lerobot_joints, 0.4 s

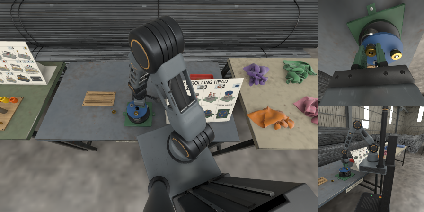R joints -20 30 129 0 21 136, 380 115 118, 0 0 -100, -90 44 0, 25. Torso joints 572. Base. Head -20 63. Camera -1 144 800, 43 -16 -89, -34 -94 0
{"j1.pos": -19.7, "j2.pos": 30.3, "j3.pos": 129.2, "j4.pos": -0.1, "j5.pos": 20.6, "j6.pos": 135.6, "grip.pos": 27, "t1.pos": 572.0, "forward.pos": 0.0, "left.pos": 0.0, "turn_left.pos": 0.0, "pan.pos": -20.1, "tilt.pos": 62.7}

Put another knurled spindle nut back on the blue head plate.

{"j1.pos": -19.7, "j2.pos": 30.9, "j3.pos": 128.9, "j4.pos": 0.0, "j5.pos": 20.3, "j6.pos": 167.1, "grip.pos": 43, "t1.pos": 571.7, "forward.pos": -0.1, "left.pos": 0.0, "turn_left.pos": 0.0, "pan.pos": -20.0, "tilt.pos": 62.6}
